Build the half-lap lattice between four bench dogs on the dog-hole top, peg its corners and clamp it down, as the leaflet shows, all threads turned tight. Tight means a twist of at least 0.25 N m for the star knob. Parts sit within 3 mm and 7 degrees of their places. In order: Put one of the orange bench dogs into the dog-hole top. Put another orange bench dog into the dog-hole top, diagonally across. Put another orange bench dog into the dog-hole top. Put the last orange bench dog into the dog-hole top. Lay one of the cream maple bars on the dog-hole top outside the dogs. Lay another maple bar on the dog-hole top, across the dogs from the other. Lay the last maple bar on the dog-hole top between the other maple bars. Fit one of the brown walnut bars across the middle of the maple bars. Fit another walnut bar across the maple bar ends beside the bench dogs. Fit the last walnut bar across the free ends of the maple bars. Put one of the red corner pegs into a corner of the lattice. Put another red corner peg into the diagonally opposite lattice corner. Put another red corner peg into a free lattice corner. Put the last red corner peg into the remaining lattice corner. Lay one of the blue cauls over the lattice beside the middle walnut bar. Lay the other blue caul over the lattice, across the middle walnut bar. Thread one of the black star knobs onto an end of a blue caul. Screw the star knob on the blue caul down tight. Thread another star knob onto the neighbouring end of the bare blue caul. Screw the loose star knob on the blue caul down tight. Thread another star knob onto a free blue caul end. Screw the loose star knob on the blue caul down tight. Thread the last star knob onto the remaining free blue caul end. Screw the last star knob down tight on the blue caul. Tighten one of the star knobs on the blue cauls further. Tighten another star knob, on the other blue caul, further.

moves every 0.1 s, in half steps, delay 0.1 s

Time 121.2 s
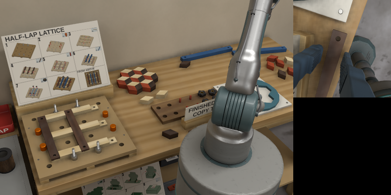C538 R603759556500600500543500410039e596602536

hold
R497498496
R495500496
hold
R497498496
hold
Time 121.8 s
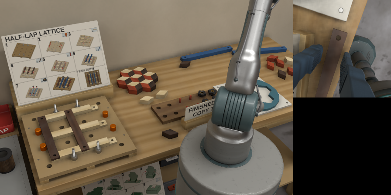C538 R602759555500600500543500410039e596602536

hold
R499510497
R496524498
R496532498
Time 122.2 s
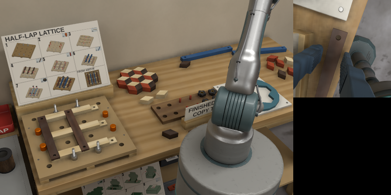C538 R602761555500600500543500410039e596603537

R497532496
R498524499
R497516501
R497506501
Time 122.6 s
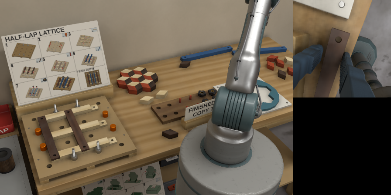C538 R602768556500600500543500410039e598609543

R498500499
hold
R499498497501500498461
R499498497
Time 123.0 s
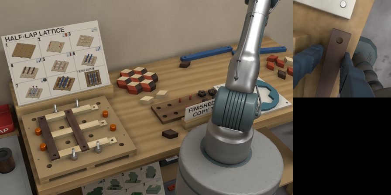C538 R601768556500600500543500410039e598610544

hold
hold
R499498497500500500500
hold
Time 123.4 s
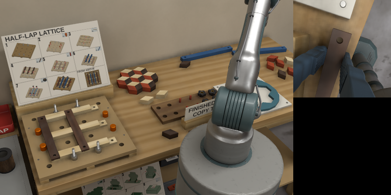C538 R601768556500600500543500410031e597610544

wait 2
R499484497
R499468497
R499444497
R498422499
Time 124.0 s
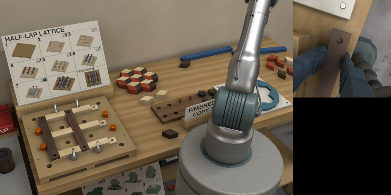C538 R601765556500600500543500410031e597607541

R493394501500498500500
R487376505500496500500
R472372511500490500500
R453382519500486500500
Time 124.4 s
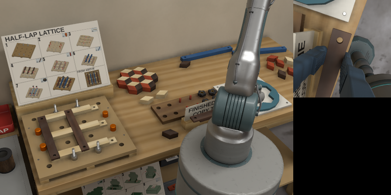C538 R600744557501600501544500410031e589591523

R424416532499478502500
R400452543499470502500
R382480537499462502500
R369494525500460503500
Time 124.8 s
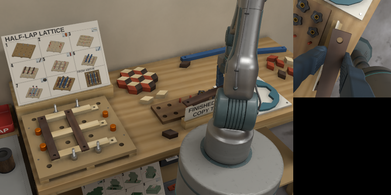C538 R585726563501600500558500419031e578583510

R364498514500458503500
R363498506500458503500
R362500501500458503500
R360500497500458503500
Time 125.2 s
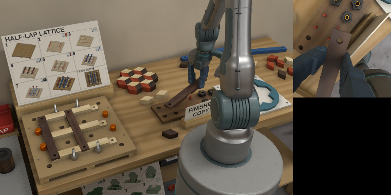C538 R558725567502600500580499440031e566584512

R361500494499458503500
R362500492500458504500
R363500492500458504500
R363500490499458503500
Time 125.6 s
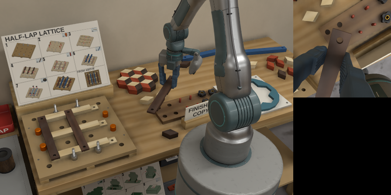C538 R528725566501600501594499467031e554586513

R363500491499458502500
R364500488498460502500
R364502488498460504500
R364504488500458504500
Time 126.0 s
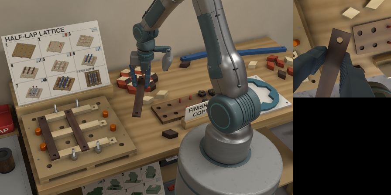C538 R500725565501600500600499497031e540591514

R366514490500458502500
R370530490500460502500
R381556492500464502500
R398576493499468504500
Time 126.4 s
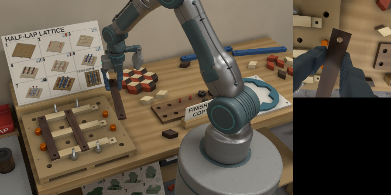C538 R475727563501600500597499523031e524600516

R432588493499478504500
R463588496501486503500
R484568497
R495542497
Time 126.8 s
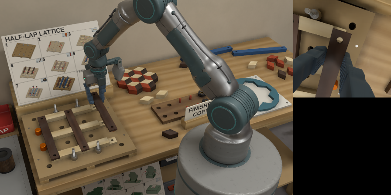C538 R455746562501600500590499543031e510614520

R501518498499500502500
hold
hold
R503498499
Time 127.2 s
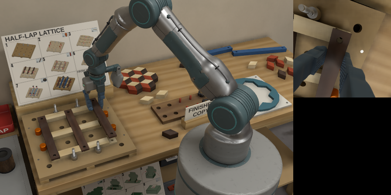C538 R454752561500600500590500544031e507618522

hold
hold
R504496500
R506496501
hold
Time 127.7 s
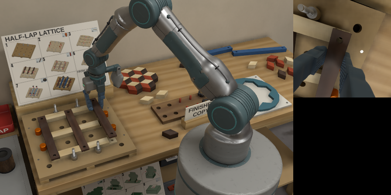C538 R454752562500600500590500544031e507618522

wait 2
R503498499
R504500500
R504504500
R503506499
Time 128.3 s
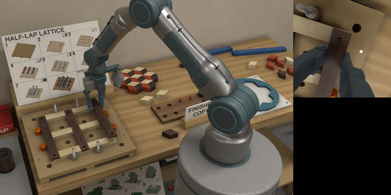C538 R455752562500600500590500544031e507618522

R503508499
R503508499
R503508499501500498500
R503508499
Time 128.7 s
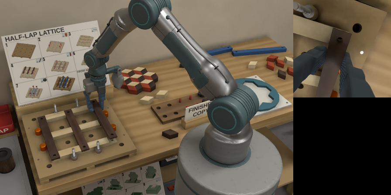C538 R455754562500600500590500543031e507620523

R503508499502500501500
R503506499
R503508499
R503508499
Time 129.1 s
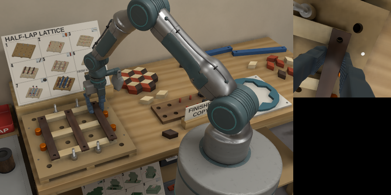C538 R455757562500600500590499543031e506621523

R503508499
R503506499
R503504499
hold
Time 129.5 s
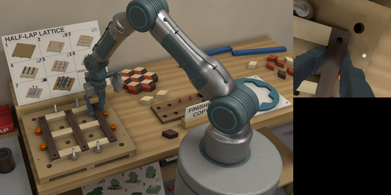C538 R455759562501600500590499543031e505623524

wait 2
R503502499
hold
R504502500498498499500
R505502498
R504502495
hold
R502502496498500499500
hold
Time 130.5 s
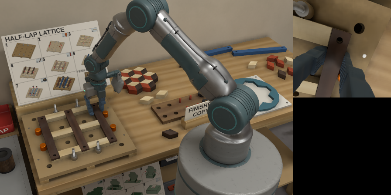C538 R455759562500600501590499543031e505623524

R504502497
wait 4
R503496499500500500500
hold
hold
hold
R503498499500500500510
R503498499500500500508
hold
hold
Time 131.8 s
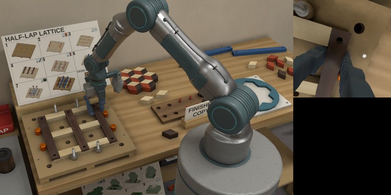C538 R455759562501600501590499543037e505623524

hold
R504498500
R506500501
R507500499
hold
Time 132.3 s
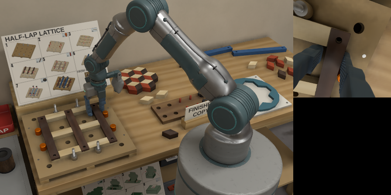C538 R455760562501600501590499543039e505623524

hold
R503486499
R503470499
R506452501500502500500
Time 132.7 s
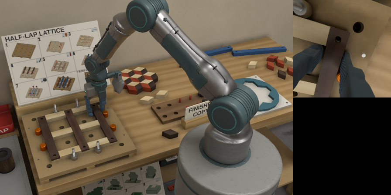C538 R455760562501600501590499543039e505622524

R518442504500510500500
R549446514499534502500
R581458525499558502479
R601474533500574500500
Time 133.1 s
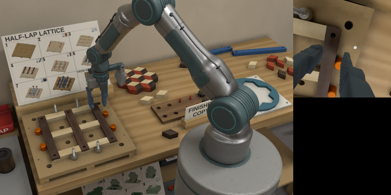C538 R460749563500600501595500532039e511615522

R607486534500578500500
R608494532500578500500
R609496532500578500500
R607496534500580500500
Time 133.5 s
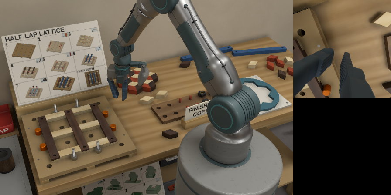C538 R482745571499600500597501476018e523607526

R609498534499580498500
R608498533499578498500
R608498533502578499500
R608498533501578499500
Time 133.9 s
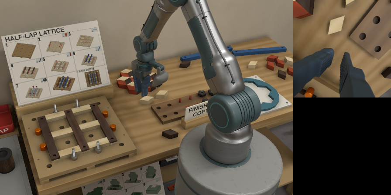C538 R505745578499600500567500426018e536604531

R608498533500578500500
R608500533500578500500
R607500532501578498500
R607506531500580498500
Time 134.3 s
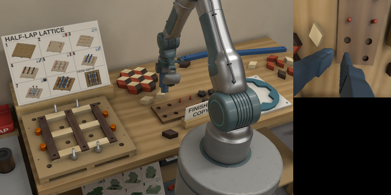C538 R528745586499600500514500401018e548602536

R604514531500578498500
R594526530500568498500
R575534525501554497500
R546534514502534499500
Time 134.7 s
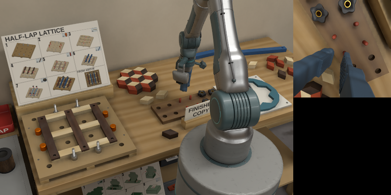C538 R550749593499600500459499409018e560605542

R520528502502516499500
R503514498
R499502498
hold
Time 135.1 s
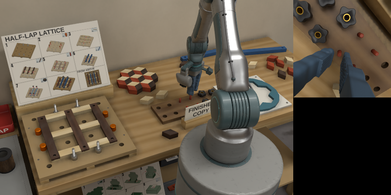C538 R556755595500600500444500417018e563609546

hold
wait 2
R497498495
R495498496
hold
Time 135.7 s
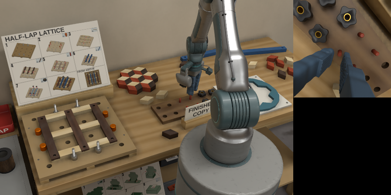C538 R556755595500600500444500417018e563609546

hold
hold
R499510496
R499524496
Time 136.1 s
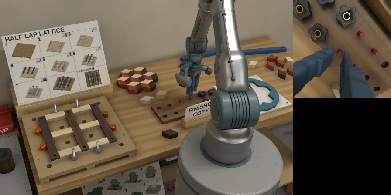C538 R556755595500600501444500417018e563609546

R501534497498502501500
R501532497
R503524501500500500500
R502512503
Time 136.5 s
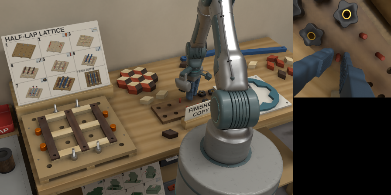C538 R556763595500600499444499417018e563614550

R503504501
R501500497
hold
R499498498500500500490
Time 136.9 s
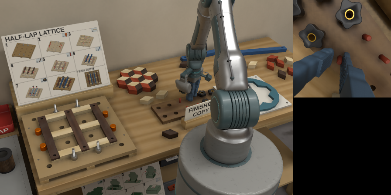C538 R556764596500600500444500417018e563615552

R499498498
hold
hold
hold
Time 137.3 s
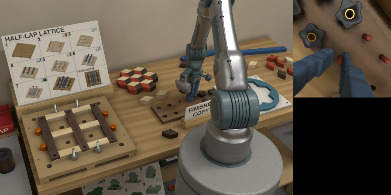C538 R556764596500600500444499417018e563615552

hold
hold
hold
R501486497
R501470497
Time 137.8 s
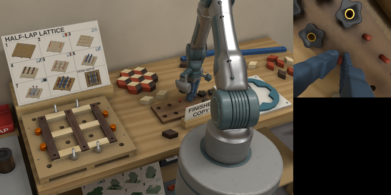C538 R556764596500600500444500417009e563615552

R498448497
R492432491
R468424474
R441428456
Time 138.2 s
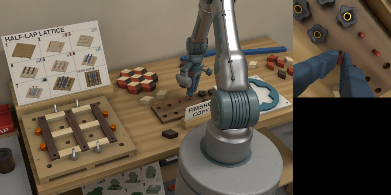C538 R556756595500600500444500417009e563608546

R417446438
R403466425
R397482420
R397490420497500502500
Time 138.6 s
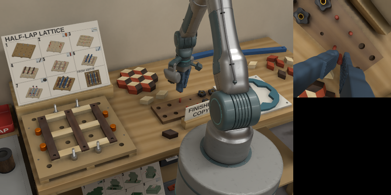C538 R543743585500600500444500417009e555599533

R397496420
R397498420
R396500418
R396500418
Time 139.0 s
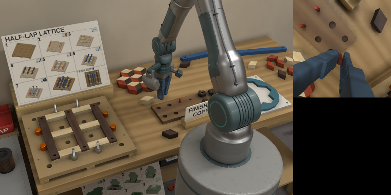C538 R518742566500600499444499417009e543596524

R397498420497500502500
R396498421
R396500421498500504500
R397500420
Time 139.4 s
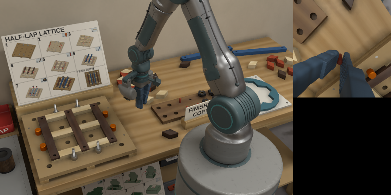C538 R496742549500600499444499417009e531596515

R397498420
R397500420497500502500
R397500420
R398498422
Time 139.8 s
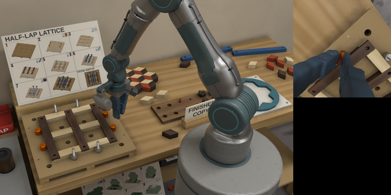C538 R474742532500600498444498417009e519598506

R398498422498500504500
R397500420
R397500420
R397500420
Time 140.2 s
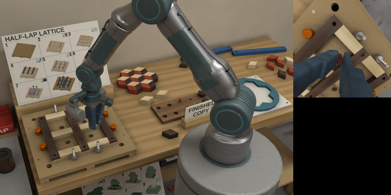C538 R451742515499600497444497417009e508603496

R398502422497500502500
R401508425
R414518435498500504500
R432528447
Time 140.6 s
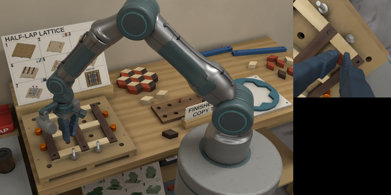C538 R432742500499600497444497417009e497612487

R459530468
R480526485
R495514496
hold
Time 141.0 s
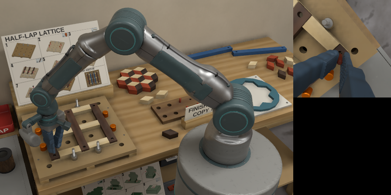C538 R420748491498600496444496418009e490620484

hold
hold
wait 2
R506496501
hold
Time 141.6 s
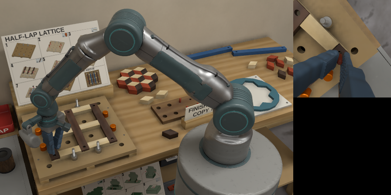C538 R419750490497600496444495418009e490620484

R506496501
R504498499
hold
hold
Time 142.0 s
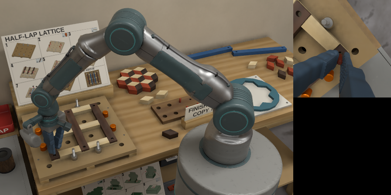C538 R420750491497600496444495418009e490620484

hold
R504500499
R504504499
R502506499
R502506499
R502506499
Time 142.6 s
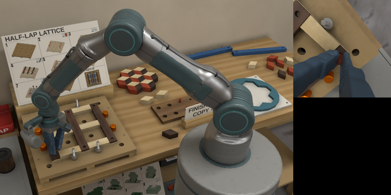C538 R420751491497600496444495418009e490620484

R504506499
R502506499
R502506499
R502506499
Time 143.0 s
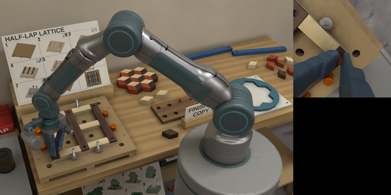C538 R420753491497600496444495418009e489622484

R504506499
R504506499
R504504499
R502500499
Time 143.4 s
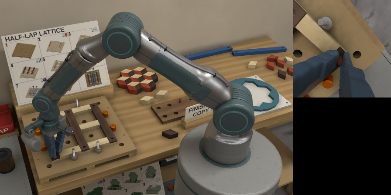C538 R420755491497600496444495418009e488623484

hold
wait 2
R504496499500500500509
hold
R502498499
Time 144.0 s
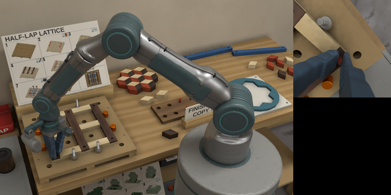C538 R420755491497600496444495418009e488623484

R502498499
hold
R501496497
R499496496
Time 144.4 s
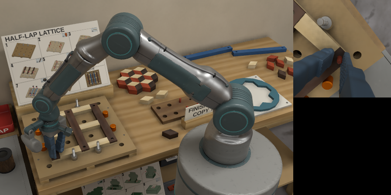C538 R420755491497600496444495418018e488623484

hold
hold
hold
R503486498
R504472499
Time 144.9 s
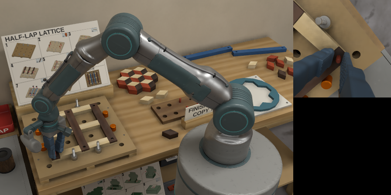C538 R419755490497600496444495418018e488623484

R507454503
R517446510
R544450533
R574462556
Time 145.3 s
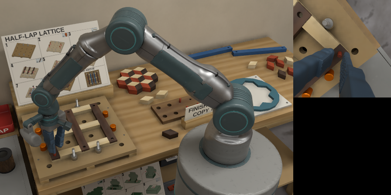C538 R421747491497600496444495418018e492618484

R593474572
R601486577502500499500
R603494577
R604496577
